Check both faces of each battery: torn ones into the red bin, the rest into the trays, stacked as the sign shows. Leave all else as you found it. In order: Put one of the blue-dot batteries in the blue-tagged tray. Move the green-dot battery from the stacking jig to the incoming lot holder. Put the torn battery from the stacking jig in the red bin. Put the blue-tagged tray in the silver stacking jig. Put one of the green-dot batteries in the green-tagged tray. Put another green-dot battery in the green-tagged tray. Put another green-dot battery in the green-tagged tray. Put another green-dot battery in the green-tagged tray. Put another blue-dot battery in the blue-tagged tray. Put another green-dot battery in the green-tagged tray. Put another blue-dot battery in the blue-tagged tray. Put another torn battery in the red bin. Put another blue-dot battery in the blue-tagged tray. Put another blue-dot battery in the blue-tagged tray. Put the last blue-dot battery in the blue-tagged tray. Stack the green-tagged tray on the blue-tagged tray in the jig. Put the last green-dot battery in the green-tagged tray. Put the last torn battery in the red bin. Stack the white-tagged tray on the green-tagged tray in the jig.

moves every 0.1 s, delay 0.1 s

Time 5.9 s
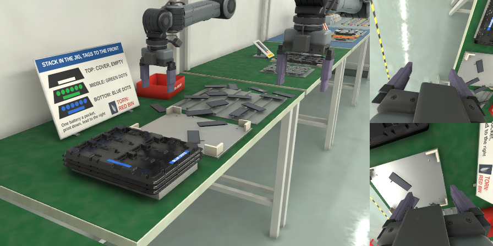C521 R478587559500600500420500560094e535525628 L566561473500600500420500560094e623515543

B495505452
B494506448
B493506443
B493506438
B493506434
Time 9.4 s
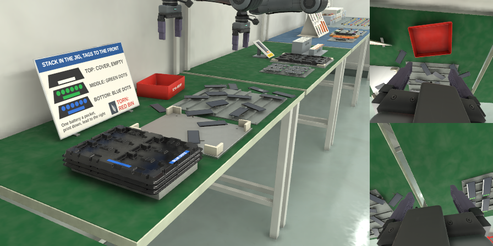C521 R573587748500600500562500579094e641525690 L486561662500600500561500579094e554515603

hold
hold
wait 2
R501499501
R503495503501502502500
R506490507502504504500
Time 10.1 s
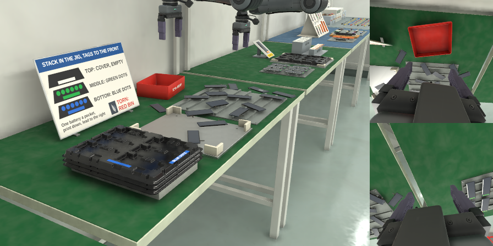C521 R573586749500600500562500579094e641525690 L486561661500600500561500579094e554515603

R510485511503505505500
R515480515504507506500
R522474518505509507500
R529470520506510508500
R535467522507511508500
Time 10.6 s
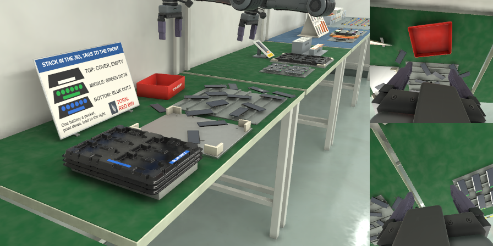C521 R583573758487599510573503568094e650529684 L486561661500600500561500579094e554515603

R541464522508512507500
R545461520509512506500
R548460517510512505500
R547462513510511504500
R544465509509509503500
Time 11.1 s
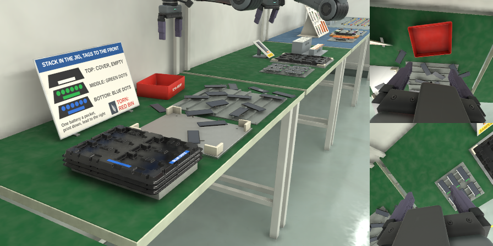C521 R609551768480593531586501550094e661532676 L486561661500600500561500579094e554515603

R538469506508508502500
R530475504507506501500
R521482502505504501500
R512490501503503500500
R504497500501501500500
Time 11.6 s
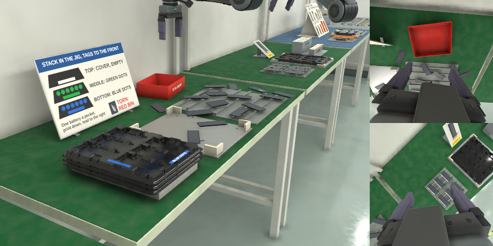C521 R623539769482588544591498541094e668532673 L486561661500600500561500579094e554515603

hold
hold
hold
hold
R500502500 L500502500
R500508500e498508500 L500508500e500508500
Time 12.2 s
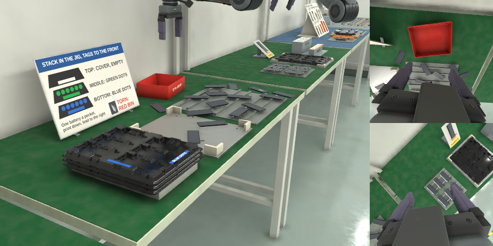C521 R624539769482588544591498541094e668532672 L486561662500600500561500579094e554515603

R500516500e498517500 L500516500e500517500
R500522500e500521500 L500522499e500521500
R500526500e501520498 L500525500e500521500
R500524500e501520498 L500523500e500520500
R500521500e500520500 L500521500e500520500
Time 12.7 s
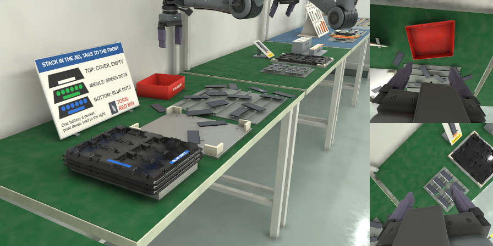C521 R623549769482588544591498541094e668540672 L486571662500600500561500579094e554523603

R500519500e500520501 L500519500e500520500
R500519500e500520500 L500519500e500520500
R500518500e499520501 L500519500e500520500
R500520500e499520500 L500520500e500520500
R500518500e500520501 L500518500e500520500
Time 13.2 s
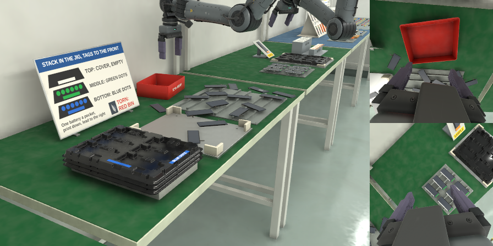C521 R624560769482588544591498541094e668552672 L486582661500600500561500579094e554535603

R500512500e499519503 L500512500e500518500
R500504500e499510503 L500505500
Re500502501
hold
hold
